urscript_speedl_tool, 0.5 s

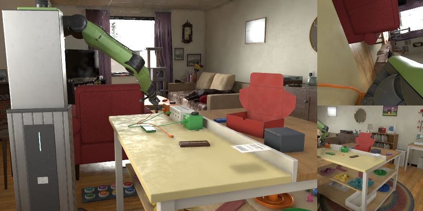R 6 337 1899, 62 75 23, -30 -4 95, 0, tips 19 38 124, 17 51 125, 7 45 64, -10 43 57. Base. Camera 387, 0 17 99, 100 1 0

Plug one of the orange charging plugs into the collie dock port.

speedl(in_tool([0.006, 0.004, -0.010, 0.00, 0.01, -0.01]), a=5)
rq_move(255)
set_thumb([-0.001, -0.008, 0.004])
set_index([-0.002, 0.010, 0.007])
set_middle([0.000, -0.001, 0.000])
set_ring([-0.001, -0.001, 0.000])
set_base([0.000, 0.000, -0.002])
